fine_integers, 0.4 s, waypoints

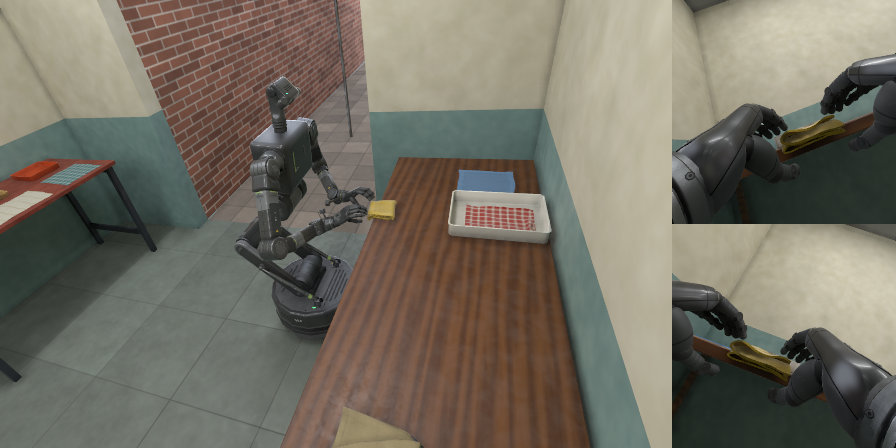R 370 -40 2, 84 40 -37, 41 0 91, 59, tips 14 10 125, 21 84 125, 4 84 125, -13 84 122, -28 86 110. L 370 60 2, 84 -39 -37, -40 0 -92, 58, tips 15 -10 124, 21 -83 125, 4 -84 125, -13 -84 122, -28 -87 109. Base. Camera 829 -1388 986, -33 74 -58, 94 31 -13
37019,-3963,203,13628,17913,13565,5858,1448,1010,12486,2130,8365,12527,410,8372,12534,-1301,8414,12163,-2753,8615,10962,36975,5967,158,-13625,17786,-13490,5838,1456,-1003,12445,2131,-8322,12540,392,-8361,12505,-1294,-8383,12151,-2767,-8650,10947,0,0,0

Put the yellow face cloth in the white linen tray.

39749,-3846,625,13568,17944,13481,6743,1468,566,12464,2135,8907,12530,406,8909,12534,-1225,8956,12166,-2760,9136,10849,39700,5821,732,-13695,17839,-13454,6719,1550,-488,12447,2136,-8865,12543,388,-8899,12505,-1298,-8924,12154,-2776,-9048,10848,21,0,0
